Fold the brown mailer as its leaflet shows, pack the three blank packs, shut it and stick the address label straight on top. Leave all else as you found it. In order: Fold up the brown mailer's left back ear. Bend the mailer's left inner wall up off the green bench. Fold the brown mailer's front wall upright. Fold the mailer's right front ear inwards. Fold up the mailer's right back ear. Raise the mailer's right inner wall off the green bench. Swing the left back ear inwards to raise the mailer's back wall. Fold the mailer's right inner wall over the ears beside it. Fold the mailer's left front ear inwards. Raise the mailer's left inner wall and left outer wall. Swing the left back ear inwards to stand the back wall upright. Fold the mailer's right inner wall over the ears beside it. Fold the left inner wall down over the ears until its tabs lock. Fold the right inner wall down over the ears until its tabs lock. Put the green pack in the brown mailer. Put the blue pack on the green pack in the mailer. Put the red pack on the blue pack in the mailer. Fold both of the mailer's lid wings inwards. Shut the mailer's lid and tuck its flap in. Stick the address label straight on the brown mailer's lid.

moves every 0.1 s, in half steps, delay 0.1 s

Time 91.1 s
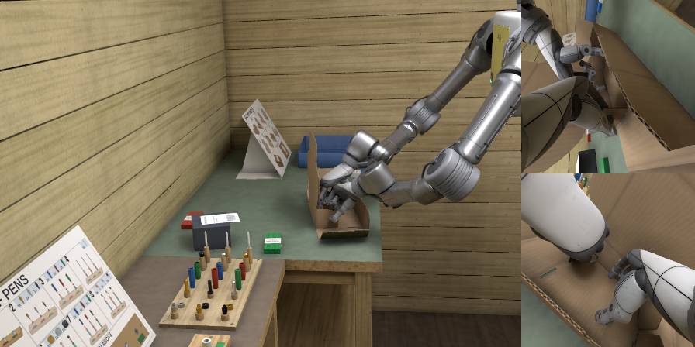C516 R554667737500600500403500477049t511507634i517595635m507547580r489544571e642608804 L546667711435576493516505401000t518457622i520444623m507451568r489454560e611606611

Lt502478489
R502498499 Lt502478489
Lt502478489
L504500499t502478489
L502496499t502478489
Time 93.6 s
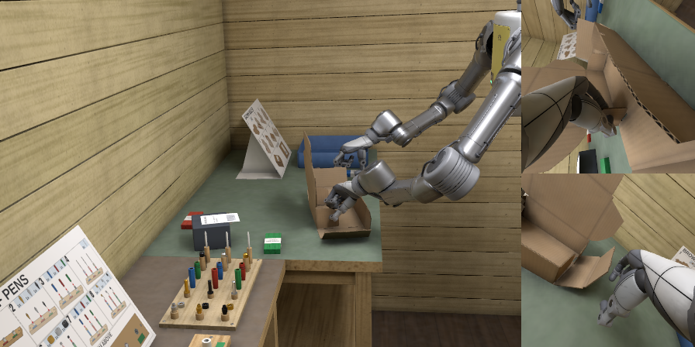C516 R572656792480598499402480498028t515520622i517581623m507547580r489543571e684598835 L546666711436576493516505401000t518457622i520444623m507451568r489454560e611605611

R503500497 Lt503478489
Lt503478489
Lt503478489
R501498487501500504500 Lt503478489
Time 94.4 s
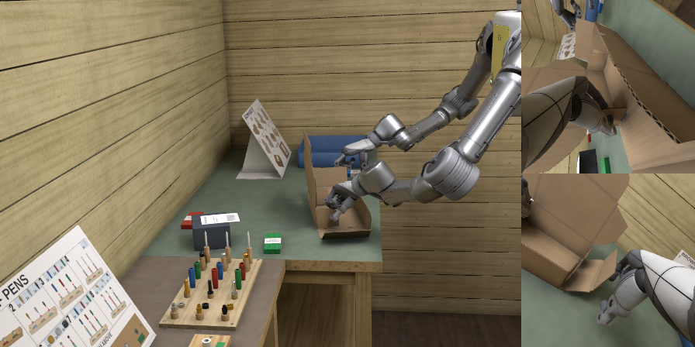C516 R572656786475597499403475498028t515520622i517581623m507547580r489543571e686603831 L546666711436576493516505401000t518457622i520444623m507451568r489454560e611605611

R503492456499500515500 Lt503478489
R504498460499500515500 Lt503478489
R503504461499500515500e517536460 Lt503478489
R501510463499500515500 Lt503478489
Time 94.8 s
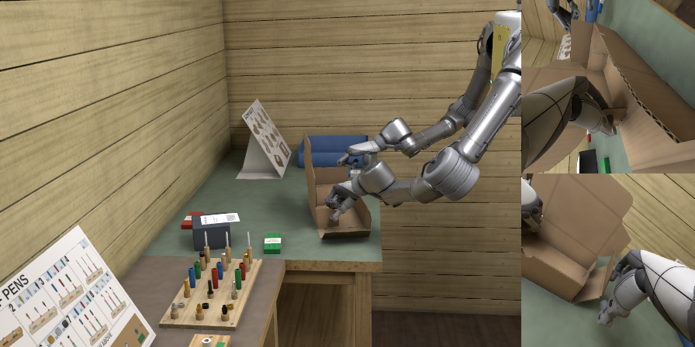C516 R572654776463593499407463497028t515520622i517581623m507547580r489543571e690613821 L546666711435576493516505401000t518457622i520444623m507451568r489454560e611605611

R503514467499500515500 Lt503478489
R502518470499500515500 Lt503478489
R502522471499500515500i500500501 Lt503478489
R500520470500500511500 Lt503478489
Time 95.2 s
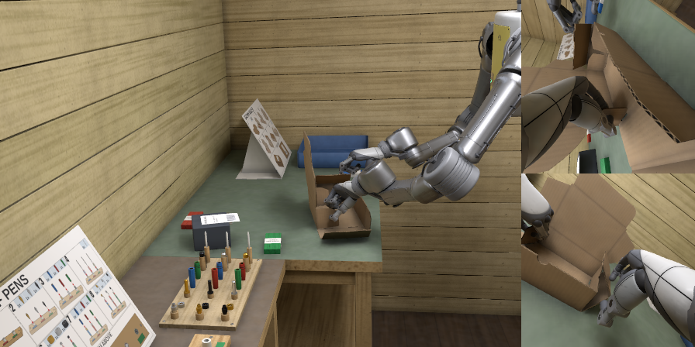C516 R572656770454589499411454498028t515520622i517581623m507547580r489543571e695619812 L546666711435576493516505401000t518457622i520444623m507451568r489454560e611605611

R493514464 Lt503478489
R488508466 Lt503478489
R484506480i500499500 Lt503478489
R483504494 Lt503478489
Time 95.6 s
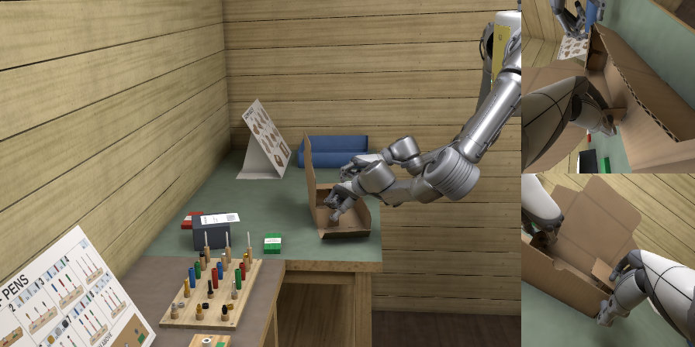C516 R570659763450586498414450498028t515520622i516581624m507547580r489543571e696624803 L546667711435576494516505401000t518457622i520444623m507451568r489454560e611605611

R485504499 Lt503478489
R489508500 Lt503478489
R496510500 Lt503478489
R498512501 Lt503478489
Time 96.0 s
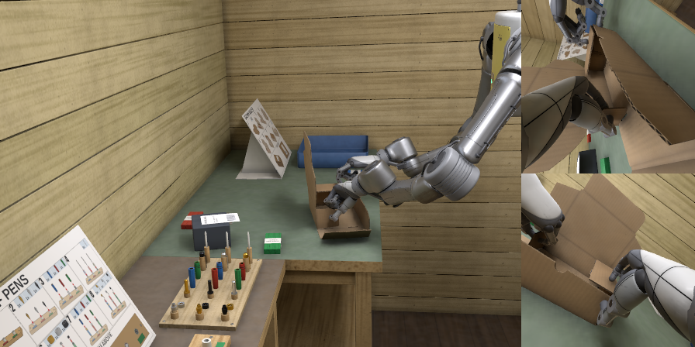C516 R567659762450586498414450498028t515520622i517580623m507547580r489543571e693625802 L546666711435576494516505401000t518457622i520444623m507451568r489454560e611605611

R501512502 Lt503478489
R501512502i500498500m500500499 Lt503478489
Rt500504499i501495499m500500497r500500497 Lt503478489
Rt500504499m500500496 Lt503478489
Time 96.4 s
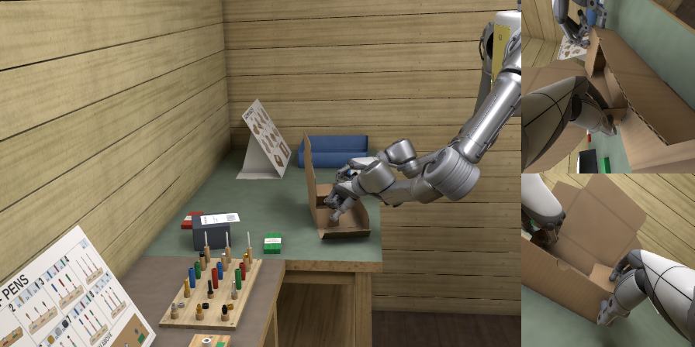C516 R567661762450586498414449498028t515520622i517581623m507547580r489543571e693625800 L546666711435576494516505401000t518457622i520444623m507451568r489454560e611605611

Rt500504499r500500497 Lt503478489
Rt500503500i500496500m500500497r500500497 Lt503478489
Rt500502500i500497501m500500497 Lt502488495i502510494
Rt500501500i500498501r500501498 Lt500500499i500501500
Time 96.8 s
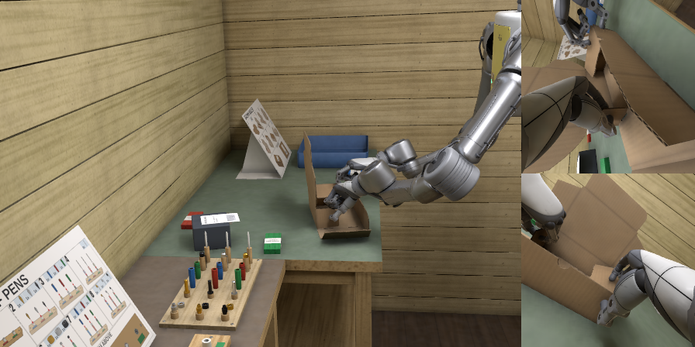C516 R567661762450586499414450498027t515521622i517580622m507547576r489544567e693625800 L546666711435576494516505401000t518457622i520444623m507451568r489454560e611605611

Ri500499500r500501500 Lt500501500i500499500
Rt499500500m500500501r500500501 Lt500501500
Rm500500502r500500502 Li500499500
Rm500500503r500500502 Lt500501500
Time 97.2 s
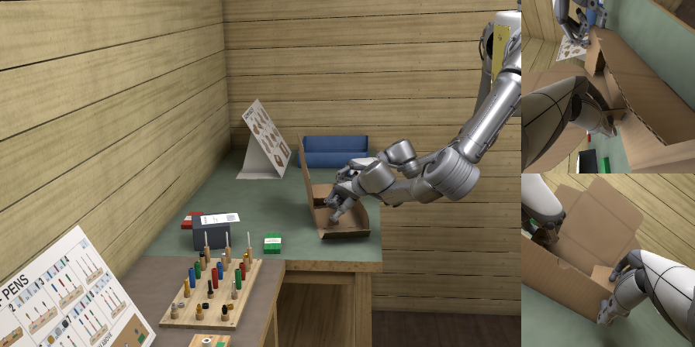C516 R567661762450586499414450498027t515521622i517580623m507547574r489544566e693625800 L546667711436576493516505401000t518459622i520442623m507451567r489454560e611605611

Ri500500501r500500502 Lt499504500i499495500m500500501r500500501
Rm500500502 Lt498509500i498491500m500502505r500502505
Rr500499502 Lt498511500i498488500m500504508r500501506
Rm500500501 Lt498511500i498488500m500500510r500501506
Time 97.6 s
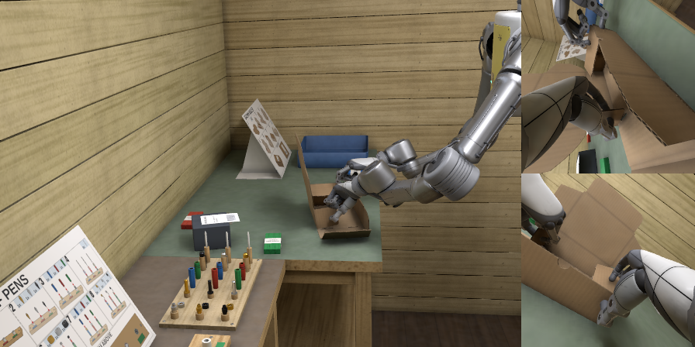C516 R567661762450586499414450498027t515520622i517580623m507547577r489544568e693625800 L546667711436576494516505401003t517464622i519437623m507452568r489454562e611605611

Rm500500501 Lt499510500i499490500m500500510r500501506
Lt499505500m500499509
Lm499499509r500501503
Li500499500m499498509
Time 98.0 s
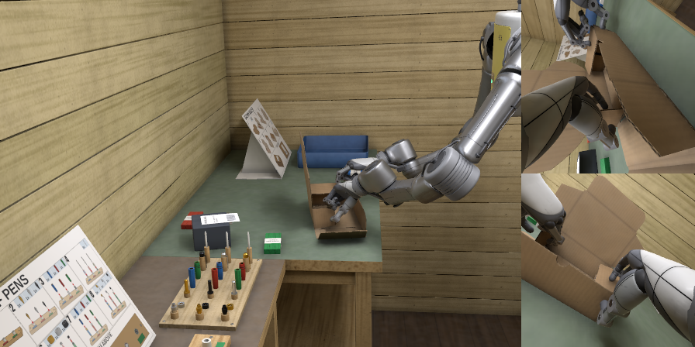C516 R567661762450586498414450498028t515520622i517581624m507547578r489543570e693625800 L546666711436576494516505401021t515476622i517424624m507454578r489456570e611605611

Lm499498508
Ri500499500m500500502r500500502 Lm500498505
R500502500 L499500498m500499504
Ri500499500r500500501 L499494496m500499504
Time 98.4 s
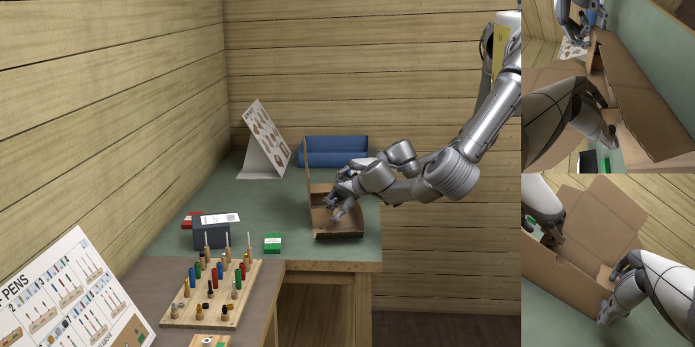C516 R567661762450586498414450498028t515520622i517581624m507547579r489543570e693625800 L546666711435576494516505401022t515476622i517422624m506452585r489457571e611605611

L501478497m500500502
L510456498m500501500
L533450496505486496500m500502497e503494484
L564462487517464489500m500502496e546534487
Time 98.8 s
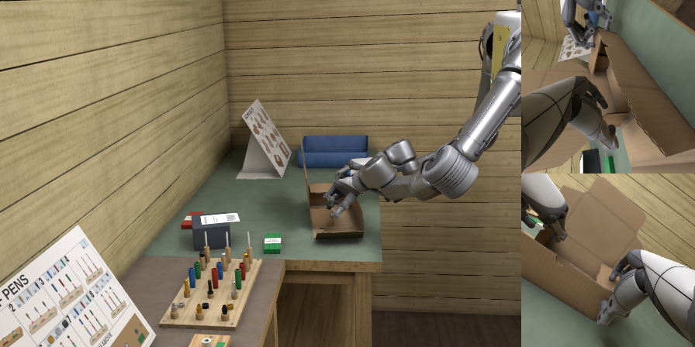C516 R567661762450586498414450498028t515520622i517581623m507547580r489543571e693625800 L547661711435576494516505401022t515476622i517422624m506452587r489457571e609603609

L582474480527448486500m500501497e585564492
L587476476529442487500m500499496e601572501
L587476476529442487500e605570513
L587478476529442487500e608566520
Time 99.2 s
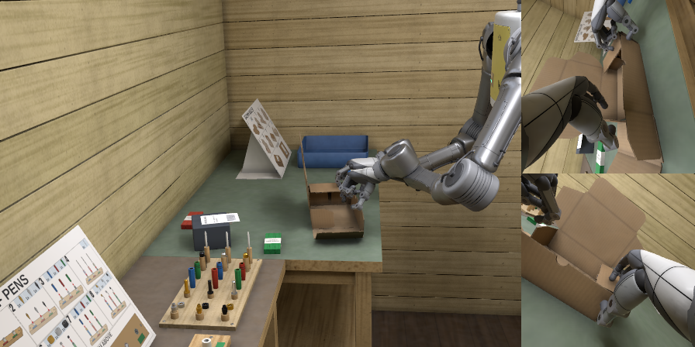C516 R567661762450586498414450498028t515520622i516582624m507547580r489543571e693625800 L563655707447584488548518414022t515476622i517422624m506454583r489457571e624613607

L587478476529442485500m500500499e611558529
L587478475529440485500e614552537
L585480475529440485500e614546543
L581486477529440485500e613540548
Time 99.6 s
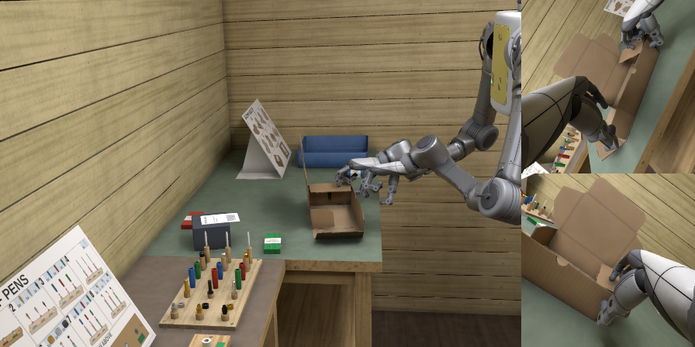C516 R567661762450586498414450498028t515520622i516582623m507547580r489543571e693625800 L582650701462592489581527447022t515476622i517422624m506453580r489457571e648625611

Ri500498500 L561510482529442485500e604530551
L536546487529442485500e588520553
L514554493521454488500
L506530498509476495500
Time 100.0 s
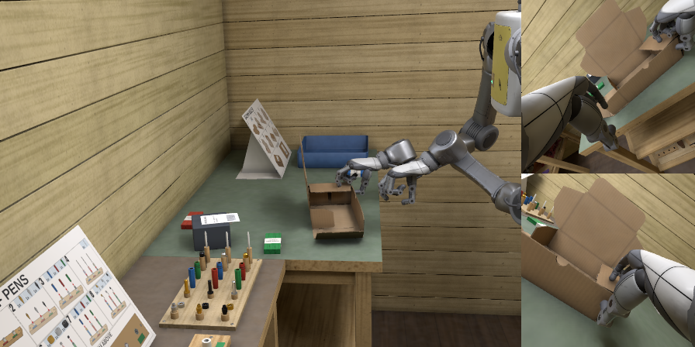C516 R567661762450586498414450498028t515520622i516582624m507547580r489543571e693625800 L595653698477597497597523492022t515476622i517422624m506453580r489457571e670632621

hold
hold
hold
Ri500497500 L485498488500506500500
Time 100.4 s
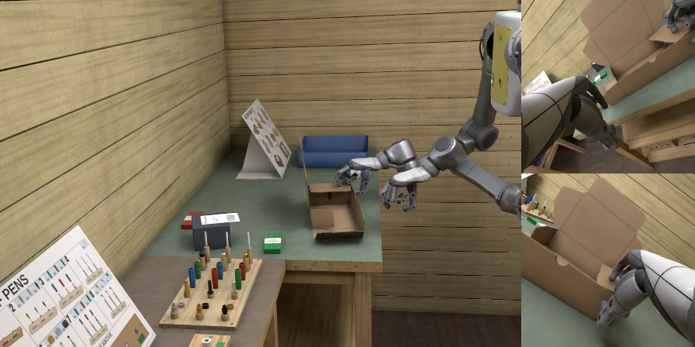C516 R567661762450586498414450498028t515520622i516581623m507547580r489543571e693625800 L596657698479598499598521503022t515476622i517422624m506453580r489457571e673633624

L470504481500512500500
L470538488
L476568498e487496488
L464554500e475498494
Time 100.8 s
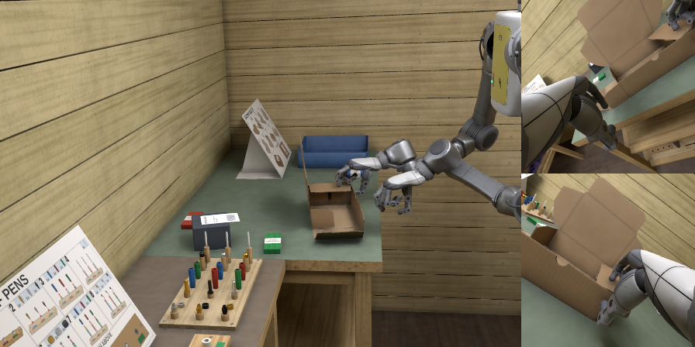C516 R567661762450586499414450498028t515520622i516581623m507547580r489543571e693625800 L591661696480598500598520498022t515476622i517422624m506453580r489457571e670632621

L445526497e461498499
L442508498e458498507
L448500504e461498510
L457494511e465498515
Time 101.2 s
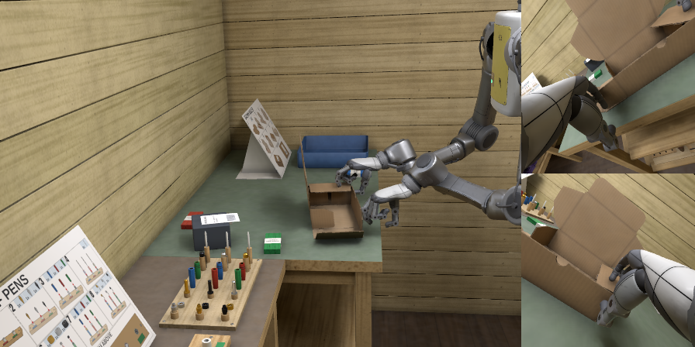C516 R567661762450586498414450498028t515520622i516581623m507547580r489543571e693625800 L581669696480598500598520498022t515476622i517423624m506453580r489457571e663631621

L466492517e468500518
L470490524
L475488531i499499500
L482486537
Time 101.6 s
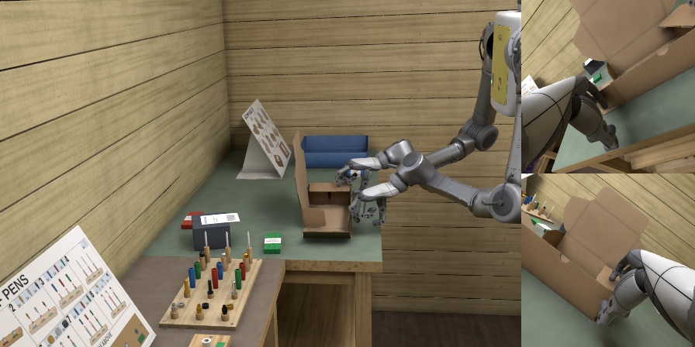C516 R567661762450586499414450498028t515520622i516581624m507547580r489543571e693625800 L572668699480598500598520498022t515476622i517423624m506453580r489457571e656631625

L488486543
L496490548e467496531
L502492551e456492525
Ri501496499 L505496549e468494529
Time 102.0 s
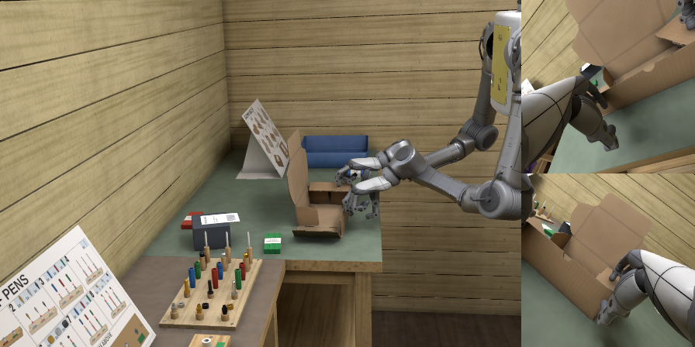C516 R567661762450586499414450498028t515520622i516582624m507547580r489543571e693625800 L569665708479598500598521498022t515476622i517422624m506453580r489457571e650631633

L508498544e485498533
L507498536
L505500526
L503500514
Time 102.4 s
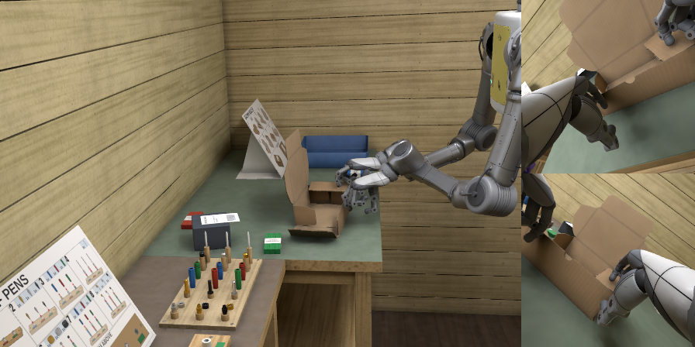C516 R567661762450586498414450498028t515520622i517581623m507547580r489543571e693625800 L570665718479598500598521498022t515476622i517422624m506453580r489457571e646630640

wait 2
Ri500496500
hold
Lt500497500i500503500
Lt501495500i501505500
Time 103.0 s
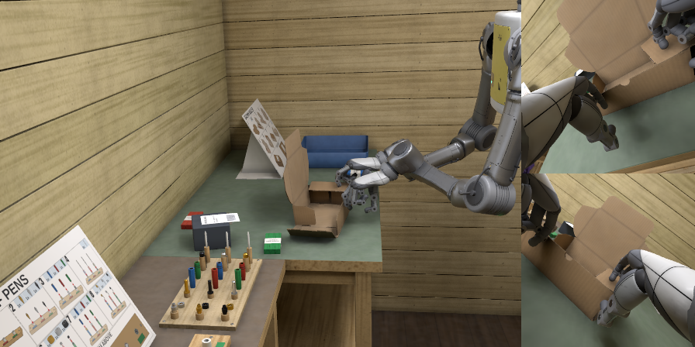C516 R567661762450586498414450498028t515521622i517581623m507547580r489543571e693625800 L570665720479598500598521498022t515476622i517422624m506453580r489457571e646630641

hold
Lt501495500i501505500
Lt500496500i500505500
Lt501496500i500505500
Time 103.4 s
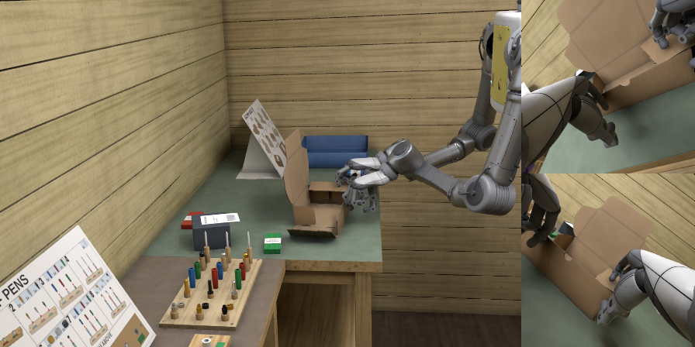C516 R567661762450586498414450498027t515521622i517581623m507547580r489543571e693625800 L570665720479598500598521498014t516471622i518428624m506453580r489457571e646630641

Ri500497500 Lt501496500i501505500
Lt501496500i501505500
Lt501496500i501505500
Lt501496500i500505500
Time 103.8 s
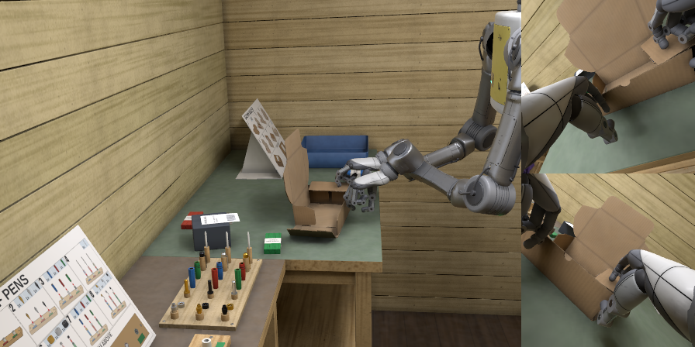C516 R567661762450586498414450498028t515520622i517581623m507547580r489543571e693625800 L570665720479598500598521498006t517466622i519434624m506453580r489457571e646630641

Lt501496500i500505500
Lt501496500
Lt500497499i500504498
Lt500500501i500501500
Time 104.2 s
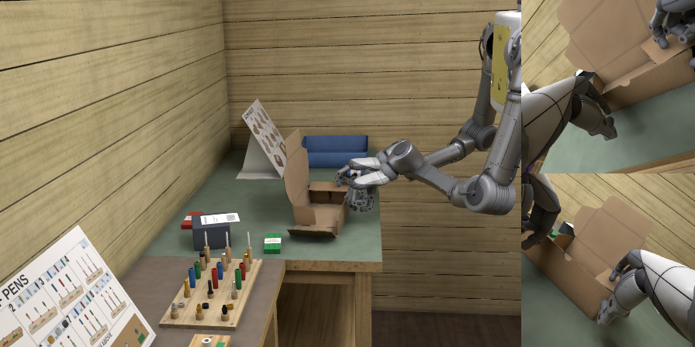C516 R567661762450586498414450498028t515520622i516581624m507547580r489543571e693625800 L570665720479598500598521498000t518460622i519439624m506453580r489457571e646630641

Lt500499500i500502499
Lt500495499i501505498m500500498r500500498
Lt500499500i500501500m500499500r500500501
Li500498501m500500501r500500501
hold
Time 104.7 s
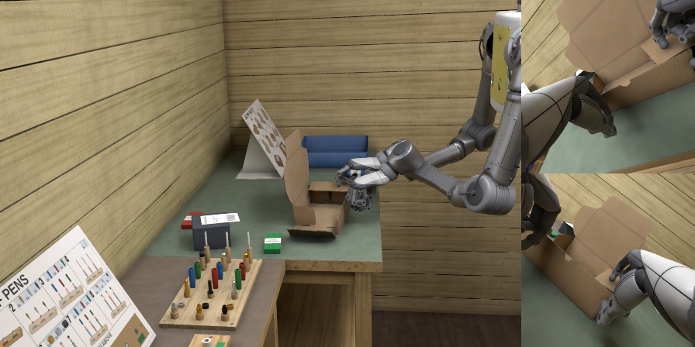C516 R567661762450586498414450498028t515520622i516581624m507547580r489543571e693625800 L570665720479598500598521498000t518457622i520442623m507453579r489457570e646630641

Lt499504500i499496500
L497498499t499507500i499493500
L495498498t498509500i498491500
L493498498t499507500i499493500
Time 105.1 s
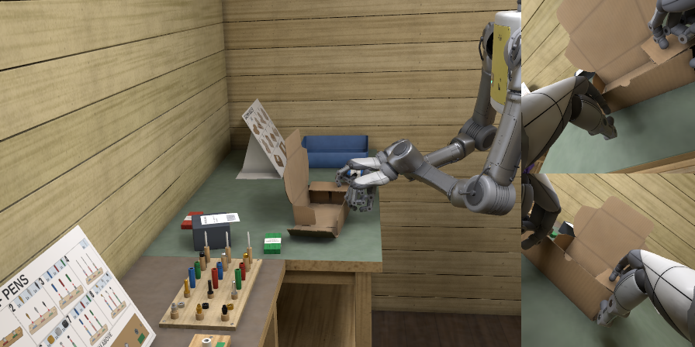C516 R567661762450586498414450498028t515520622i516581624m507547580r489543571e693625800 L570665720479598500598521498001t518462622i519437623m507453580r489457571e646630641

L495500498
L496500500
L495498498
Ri500497499 L493496498
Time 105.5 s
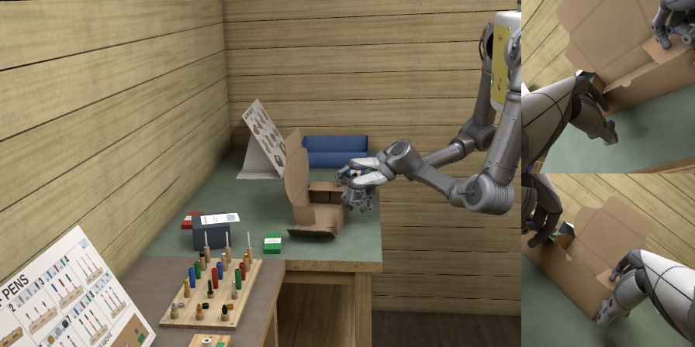C516 R567661762450586498414450498028t515521622i516581624m507547580r489543571e693625800 L569665720479598500598521498010t517469622i518431623m507453580r489457571e645630642

L496490500
L498482501
L502474499
L504464499
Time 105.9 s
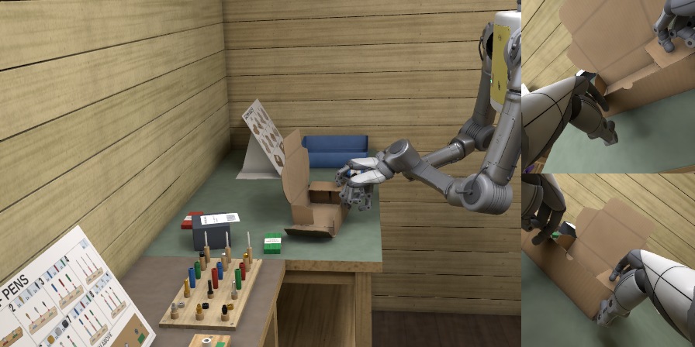C516 R567661762450586498414450498028t515521622i517581623m507547580r489543571e693625800 L567663720479598500598521498011t517469622i518430623m507453580r489457571e644630642

L506454498
L506446498e488496502
L506454498
Ri500496500 L504476499
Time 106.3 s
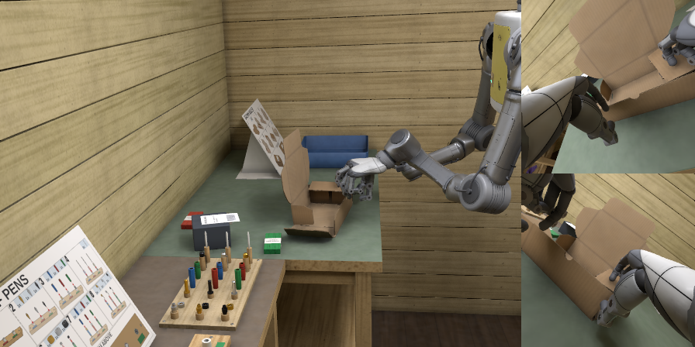C516 R567661762450586498414450498028t515521622i517581623m507547580r489543571e693625800 L568654720479598500598521498011t517469622i518430623m507453580r489457571e643629643

hold
hold
hold
R502504499 L496502465501512502500t499504500i499496500e484492444
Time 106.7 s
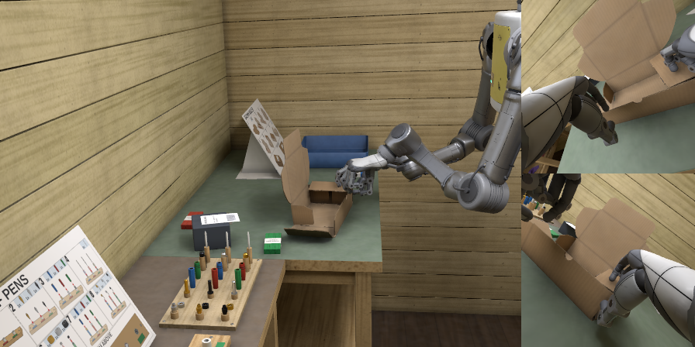C516 R567661762450586498414450498028t515520622i517581623m507547580r489543571e693625800 L568651720479598500598521498011t517469622i518430623m507453580r489457571e642629643

R502506499 L492504433500522500500t499507500i499493500e481488396
L490504414502526499500t499510500i499490500e491482384
R502508499 L490504414502528499500t498511502i499490502e499478387
Ri500496500 L489504419500528500500t498511505i499490505e498470390
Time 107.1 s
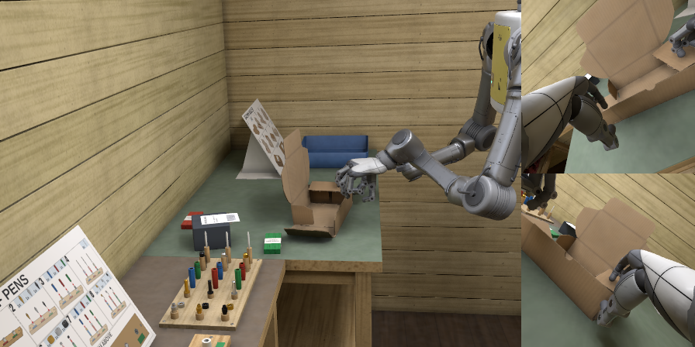C516 R567661762450586499414450498028t515520622i517581623m507547580r489543571e693625800 L567652707479598503596521483024t515477622i517421624m507453580r489457571e640627626

R503510501 L490506421500524500500t497512508i499491507e499464394
L482512417500514500500t497513509i500493508
L477520419t498507506
L483516449i500496504
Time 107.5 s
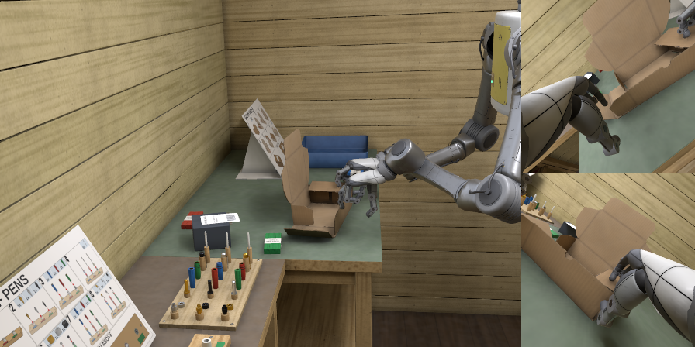C516 R567661762449586499414449498028t515520622i516582623m507547580r489543571e693626800 L563654689480598506593521469046t512493632i516408633m507453580r489457571e640620604

hold
L502498499500500500500
Lt500499500
L501506502
